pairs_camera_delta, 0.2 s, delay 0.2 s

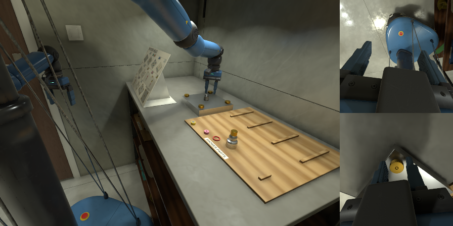R 240 -129 975, -1 89 46, 94 17 -30, 38. L -531 -55 817, -1 89 45, 100 5 -7, 94. Base. Camera 377, 1 -89 -46

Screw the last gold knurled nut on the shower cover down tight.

R: position x=+0 y=+1 z=+1 rotation rx=+0.1 ry=+0.0 rz=-0.1 grip=-38 | L: position x=+0 y=+0 z=+0 | base forward=+0 left=+0 turn_left=+0.0
